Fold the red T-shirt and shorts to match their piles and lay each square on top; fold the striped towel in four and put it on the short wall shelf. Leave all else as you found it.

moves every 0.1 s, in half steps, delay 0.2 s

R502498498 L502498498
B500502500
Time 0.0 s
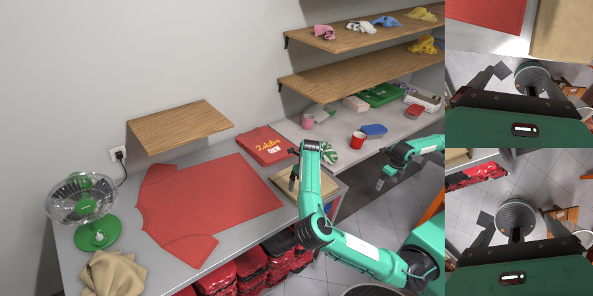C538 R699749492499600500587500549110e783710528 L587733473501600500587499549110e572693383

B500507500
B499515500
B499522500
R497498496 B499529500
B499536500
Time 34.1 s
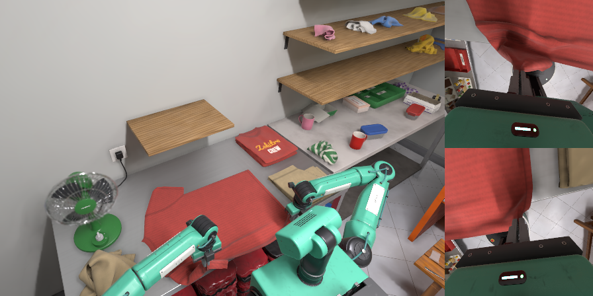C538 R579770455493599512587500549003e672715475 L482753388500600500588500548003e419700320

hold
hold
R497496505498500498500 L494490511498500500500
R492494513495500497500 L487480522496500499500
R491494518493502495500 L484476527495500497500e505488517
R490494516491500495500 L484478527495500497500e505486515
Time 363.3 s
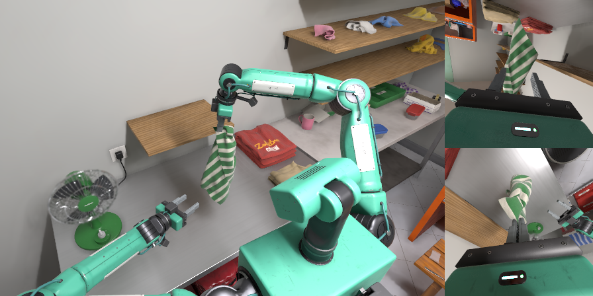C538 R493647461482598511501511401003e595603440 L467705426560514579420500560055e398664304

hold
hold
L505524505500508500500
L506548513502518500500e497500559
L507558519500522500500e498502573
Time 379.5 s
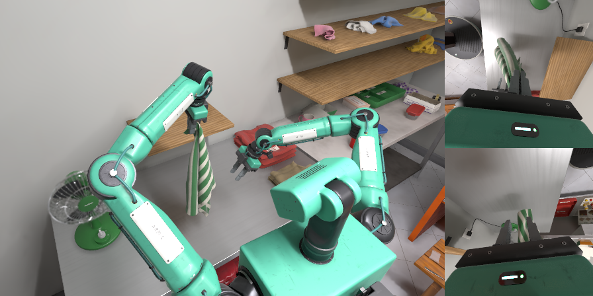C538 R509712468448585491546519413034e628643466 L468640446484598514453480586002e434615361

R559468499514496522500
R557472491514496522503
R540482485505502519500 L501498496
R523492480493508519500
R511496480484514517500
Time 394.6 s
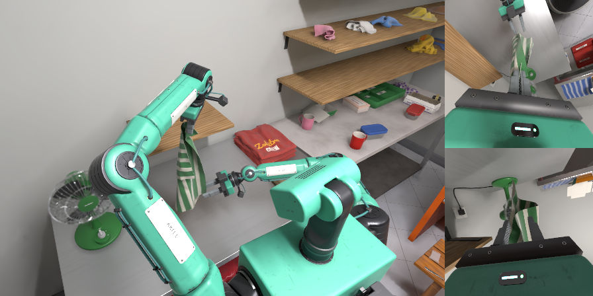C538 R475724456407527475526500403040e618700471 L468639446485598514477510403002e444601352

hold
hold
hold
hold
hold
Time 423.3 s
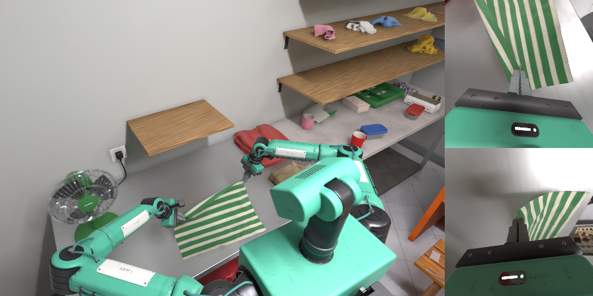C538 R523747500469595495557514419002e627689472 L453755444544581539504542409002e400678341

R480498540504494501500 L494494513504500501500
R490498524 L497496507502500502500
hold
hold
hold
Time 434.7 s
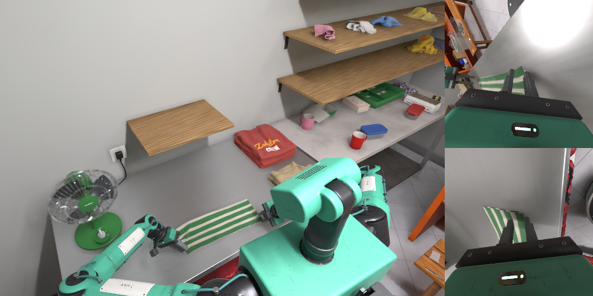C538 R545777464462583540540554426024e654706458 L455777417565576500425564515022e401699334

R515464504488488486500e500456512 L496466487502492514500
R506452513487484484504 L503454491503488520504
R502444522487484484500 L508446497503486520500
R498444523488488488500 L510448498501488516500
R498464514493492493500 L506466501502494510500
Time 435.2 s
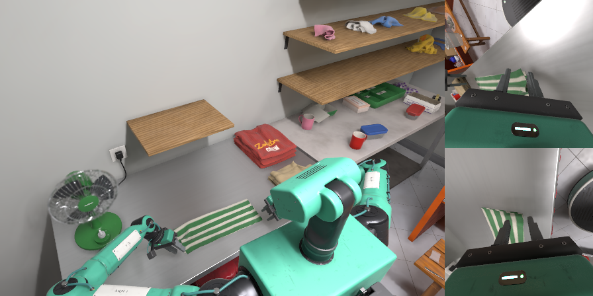C538 R549768465471592527553539425038e655695460 L452769413555583506417554510036e398691325

R501486504 L502488500
L502498498
hold
hold
hold
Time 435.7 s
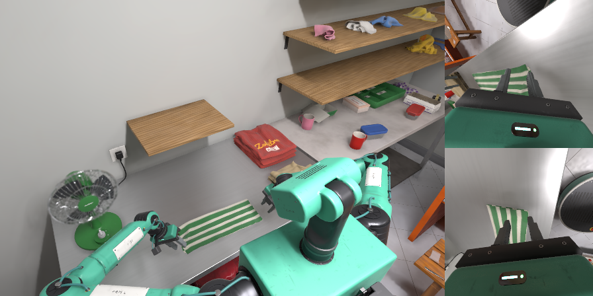C538 R549762467474594522559534426038e654692461 L453763413550586509413549507036e398688324

R478494516493488497503 L515494504503492506503
R456488531489474492500 L530490511504486513504
R445486535485466492500 L537490514507484515500
R446488531485466492500 L537492514507484515500e503486528
R448490527485468492500 L539492514507482515500e503486532
R447490525485468492504 L539492514507482515505e504488534
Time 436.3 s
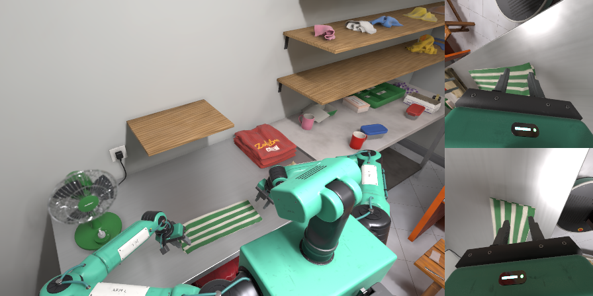C538 R541760473475596511571526434041e646691465 L458762415542589515410543501040e398687326

R447494521485466492500 L539494514507484515500
R448496517485466494500 L539496518507484517500
R449496512487468492500 L540498520507484515500
R453496510487468492504 L538498520507484515504
R452496504487466494500 L538498520508482515500
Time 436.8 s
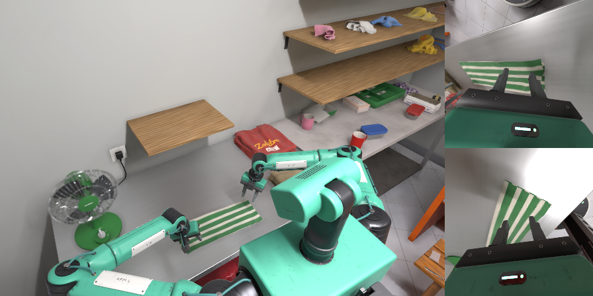C538 R525759480483598488591510459045e623691472 L469761420524594526405528488045e400685339

R453498500487466494500 L540498522508482513500
R451502496489466496500 L542500523506484513500e525508569
R448504494489466498504 L543502525504486513504e530508574
R448508490489464498500 L543504525504486512500e536514573
R447510488489464498500 L545508525504486512500e538518571
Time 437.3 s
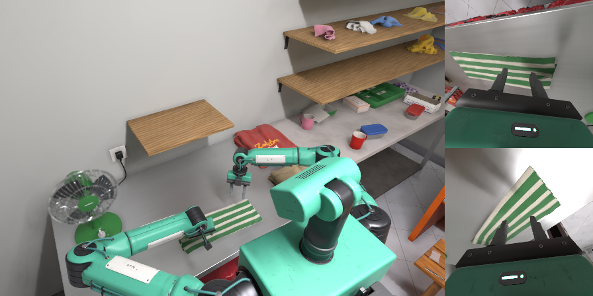C538 R512759480495596473599502489053e602693473 L479761427507594534405516474053e406687356

R445514487491464497500 L545510527504486512500e544518574
R443516485491466497503 L545512527504486512503e548520571
R442520481491466497500 L545514529504486513500e552516573
R444522477489464498500 L548514531506486513500
R445524473489464498500 L548516533506486511500
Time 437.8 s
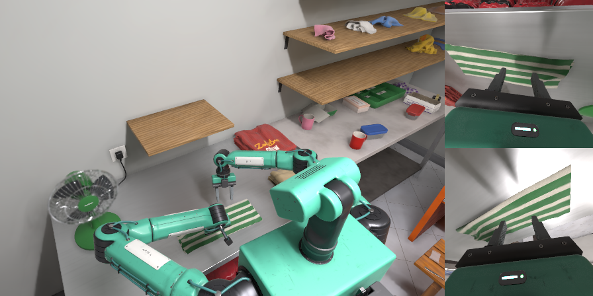C538 R496763477509593464597500522056e577696468 L491764435492592537408507462056e418692375

R447522472491468497500 L545516529504488512500
R467512481496480499500 L529510518503492508500
R490504491500492500503 L511502504502496502503
R504498497 L502498498500500500500
hold
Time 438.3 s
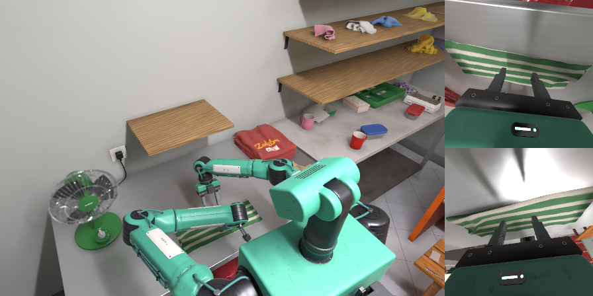C538 R484768472521589460588500547056e558699459 L501768442480590539412500453056e429696387

hold
hold
R505516491 L495518509
R508534485 L491538518
R509542482 L489548522e506522499
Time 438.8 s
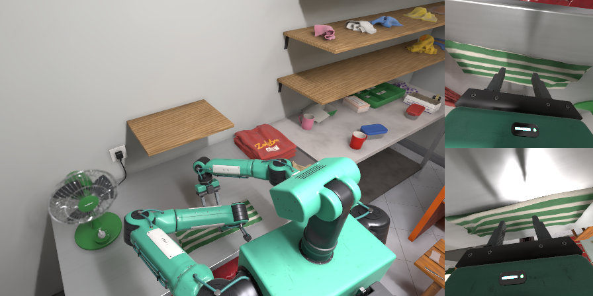C538 R484768472521590461588500547059e558699459 L501768442480590539412500453059e429696387

R508538485 L491542520e506516501
R506524487 L496526511
hold
hold
hold
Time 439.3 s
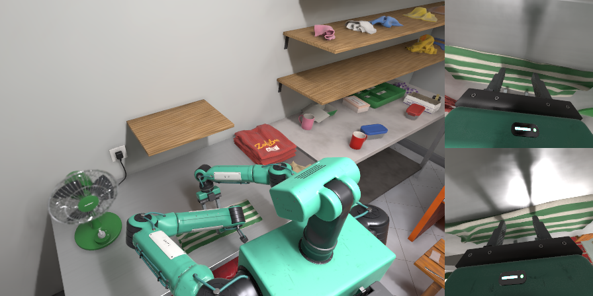C538 R486778469521590461588500547059e559704458 L498778447480590539412500453059e431701387

hold
hold
R502496498
hold
hold
hold
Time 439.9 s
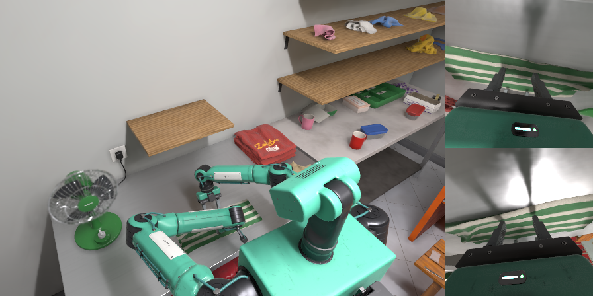C538 R486777469520590461588500547059e559704458 L498778447480590539412500453059e431701387

R504504499 L502504498
R504510499 L502512500
R502514498 L502516500
R502512498 L502514498
R502506498 L502508498
R502500498500500500497
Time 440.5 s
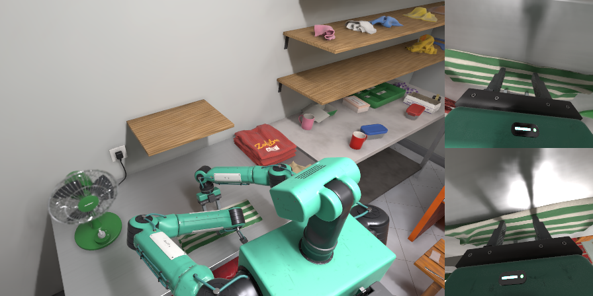C538 R486780469520590461588500547059e559705458 L498781447480590539412500453059e431702387

R502498498500500500509 L502498498500500500497
R504498497
hold
hold
hold
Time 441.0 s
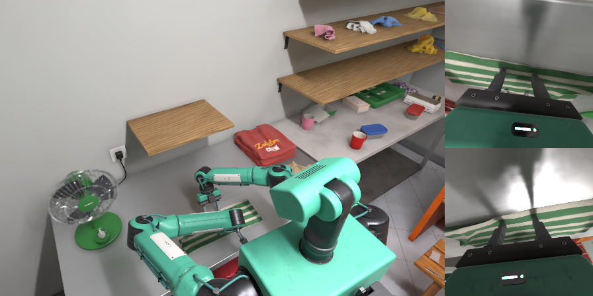C538 R486781469521590461588500547058e559706457 L498781447480590539412500453056e431703386

R502500498 L502502500
R502502498 L502504500500500500503
R502502498
hold
L500502498500500500497
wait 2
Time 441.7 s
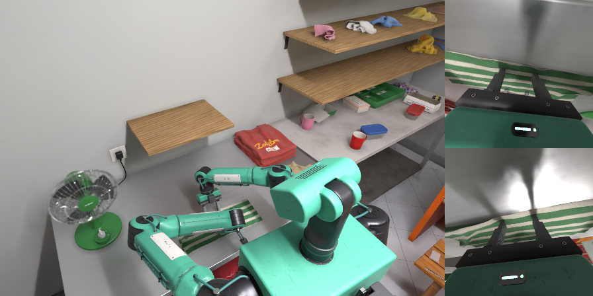C538 R486781469520590461588500547058e558706457 L498782447479590539412500453059e432703387

hold
hold
R502502498
R502504498
L502502498500500500503
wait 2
L500502500500500498497
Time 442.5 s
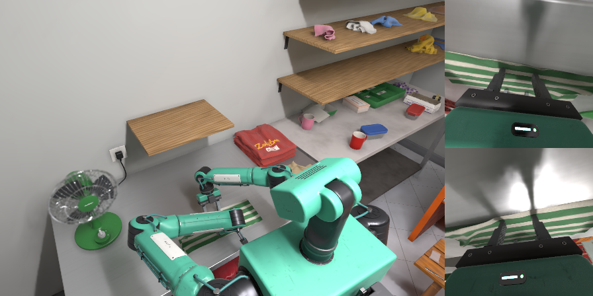C538 R486781469521590461588500547058e558706457 L498782447479590539412500453059e432703387

hold
hold
hold
R502504498500500500495 L502502498500500500497
hold
hold
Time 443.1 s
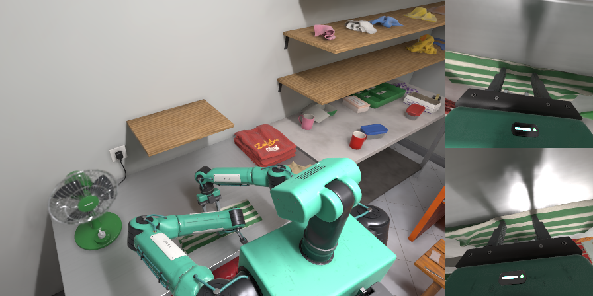C538 R486781469521590461588500547058e558706457 L498782447480590539412500453053e431703386

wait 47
R504504497502500500495 L502502500500500500495
hold
hold
R504504499500500500497 L500502498500500498497
hold
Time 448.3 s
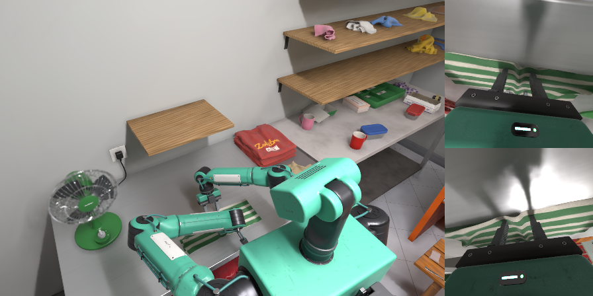C538 R486781468521590461588500547048e558706457 L498782447479590539412500453048e432703387

L500502498500500500500
R504504497500500500497 L502502498500500500497
hold
hold
R504504497500500500495 L502502500500500500495
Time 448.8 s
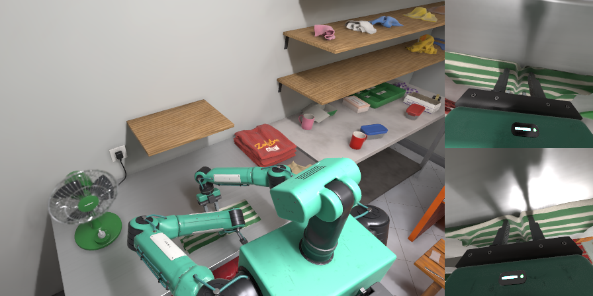C538 R486781469520590461588500547042e558706457 L498782447480590539412500453042e431703386

hold
hold
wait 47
R504504499500500500495 L500502498500500500495
hold
R504504497500500500497
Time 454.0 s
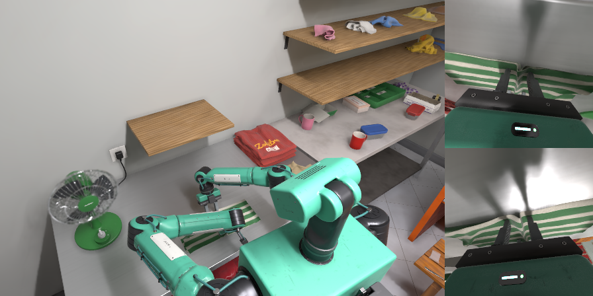C538 R486781469520590461588501547038e558706457 L498782447480590539412500453037e431703386

L502502500
hold
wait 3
R502504498500500500503
hold
hold
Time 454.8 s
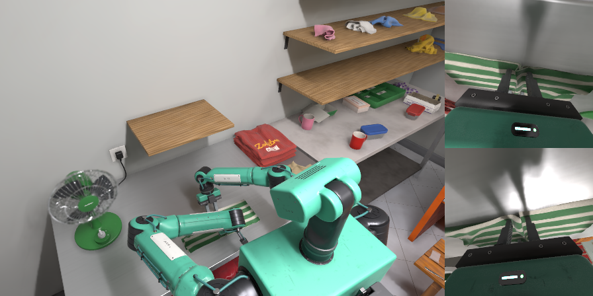C538 R486781469520590461588501547030e558706457 L498782447479590539412500453032e431703386

R504504497500500500497
hold
hold
hold
hold
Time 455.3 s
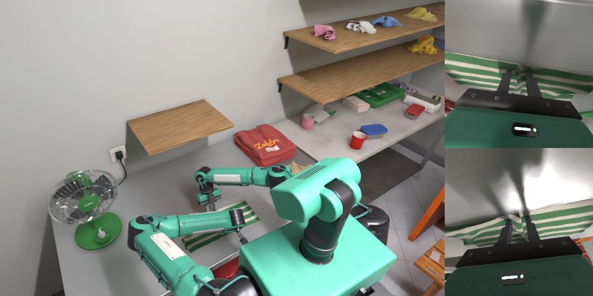C538 R486781469521590461588500547030e558706457 L498782447479590539412500453032e431703386

hold
R504504497502500500503
hold
hold
R504504499500500500497
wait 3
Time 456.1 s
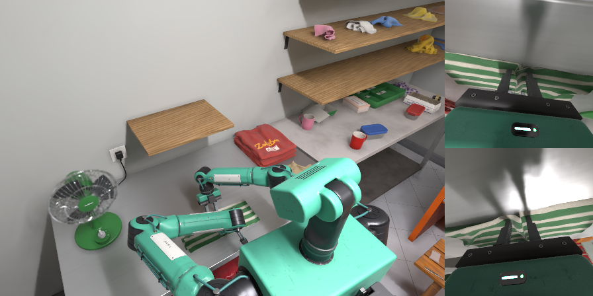C538 R486781469521590461588500547030e558706457 L498782447479590539412500453032e431703386

hold
hold
R504504497500500500503
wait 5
R504504497500500500497
hold
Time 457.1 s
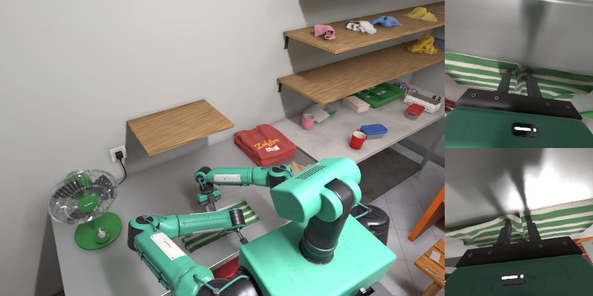C538 R486781469520590461588500547033e558706457 L498782447479590539412500453032e431703386

hold
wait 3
R504504497500500500503
hold
hold
R502504498500500500497
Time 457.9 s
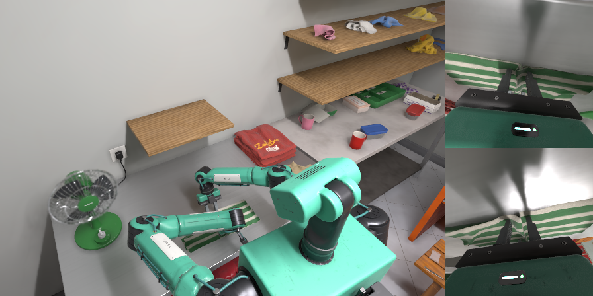C538 R486781469520590461588500547033e558706457 L498782447479590539412500453032e431703386

hold
hold
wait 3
R504504499500500500503
hold
R504504497
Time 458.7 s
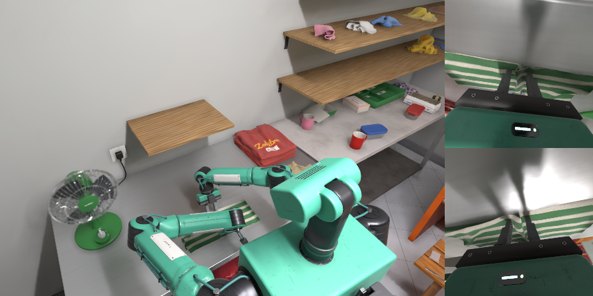C538 R486781469520590461588500547033e558706457 L498782447479590539412500453032e431703386

R504504497500502500494 L502502498500500500494
hold
hold
hold
R504504497502500500495 L500502500500500500495
hold
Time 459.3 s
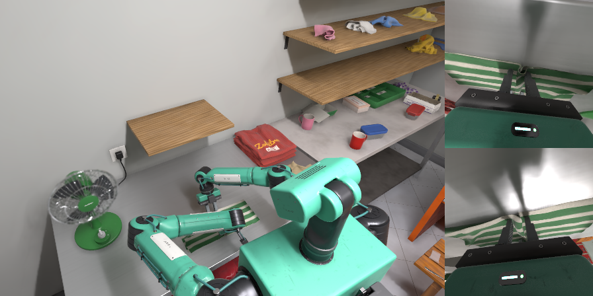C538 R486781469520590461588501547027e558706457 L498782447479590539412500453026e431703386

R504504497500500500497
hold
hold
R504504499500500500497 L502502498500500500494
hold
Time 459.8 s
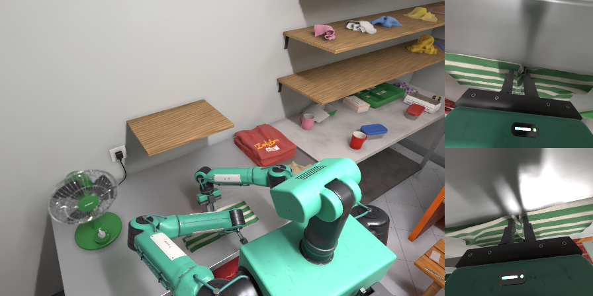C538 R486781469520590461588500547019e559706457 L498782447479590539412500453021e431703386

R502504498500500500497
R502504498500500500494 L500502498500500500495
hold
hold
R504504497502500500496 L500502500500500500495
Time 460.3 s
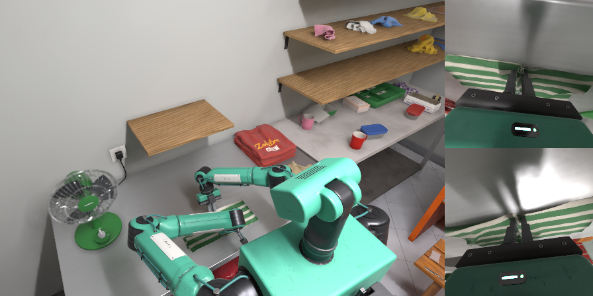C538 R486781469520590461588501547012e558706457 L498782447479590539412500453013e431703386

hold
R504504499500500500500 L502502498
R504504499500500500495 L502502498498500500494
L502502498498500500494
hold
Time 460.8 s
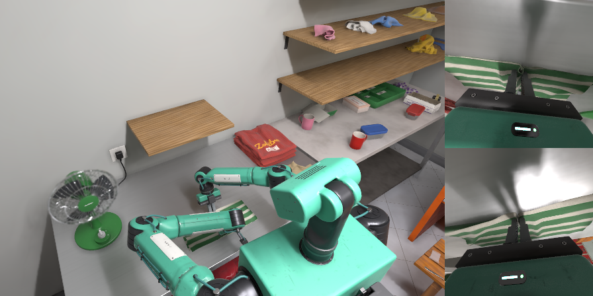C538 R486781469520590461588500547004e558706457 L498782447479590539412500453007e431703386

hold
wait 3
R504484497 L502482498
R504464499 L500462498
R502450500 L500452500e492468503
R501448496 L502450498e492468503
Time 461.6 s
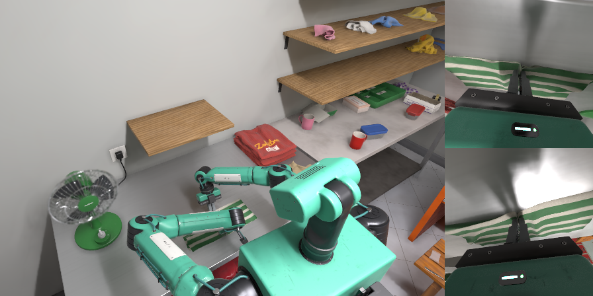C538 R486778469520590461588500547003e560704459 L498778447479590539412500453004e431701386

R502448498 L502450498e492470501
R502454500 L500454498500500500490
R502470498 L500472498
hold
R502498498 L502498500
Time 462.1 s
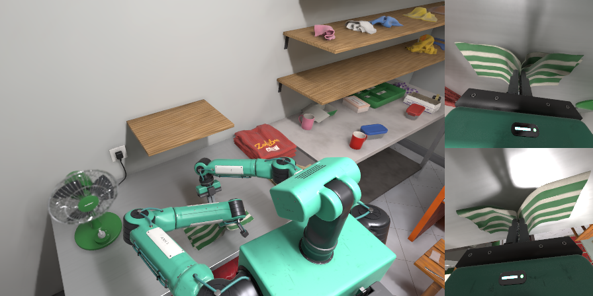C538 R486766469520590462588500547003e562699461 L498767447480590539412500453004e429694387

hold
hold
hold
R502472498 L502472498
R502446500 L500448498
R502434500 L500436498
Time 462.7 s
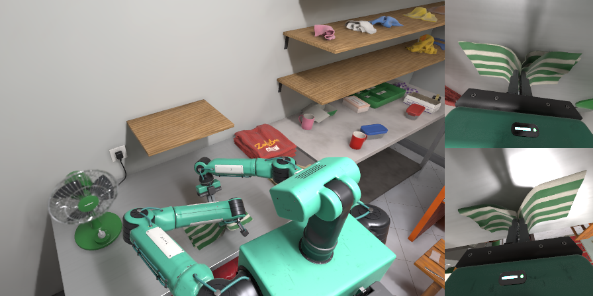C538 R486766469520590461588500547003e562699461 L498767447480590539412500453004e429694387

R504438497 L502438498e494462501
R502438498 L502438498
R502436500e499464504 L502436498
R502434500500502500500 L502436498500502500500
R502434500500506500500 L500434498500504500500
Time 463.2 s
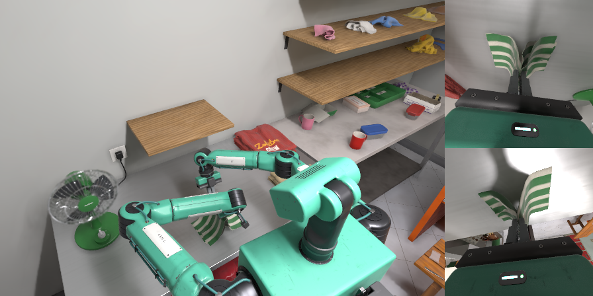C538 R486751469520590462588500547003e564691464 L498751447480590539412500453004e427685387

R504434497500506500500 L500432498500506500500
R504432499500506500500 L499434496500506500500
R504434499500506500500 L497434496500506502500e495458493
R506436499498508500500 L495436497500510502500e492460489
R506446499498518502500 L497446496498518502500e490466485
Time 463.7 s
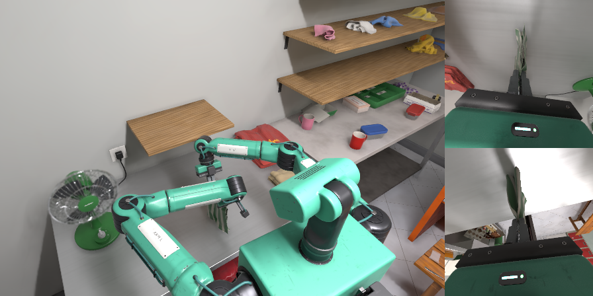C538 R486731469518590461590500543003e567680466 L497732447482590540410501457004e425673385

R506454501499528504500 L495456497499526506500
R509460503499532506500 L492460499499530508500
R513460504499532508500 L488460500499532506500
R514460502499532508500 L484460499499532506500
R515458504499532506500 L481460497501532508500
